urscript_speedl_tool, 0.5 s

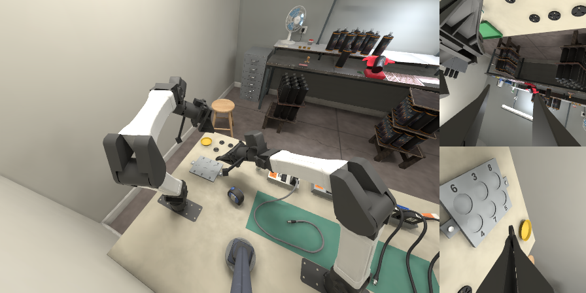R 4 535 416, -66 54 52, -43 -84 32, 3. L -42 415 493, 81 54 24, -35 12 93, 55. Camera 1445, 0 74 68, 100 0 0

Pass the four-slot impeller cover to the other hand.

speedl(in_tool([0.011, -0.085, 0.083, 0.15, -0.12, 0.08]), a=5) # right
rq_move(255) # right
speedl(in_tool([0.000, 0.003, 0.001, -0.01, 0.01, -0.03]), a=5) # left
rq_move(69) # left
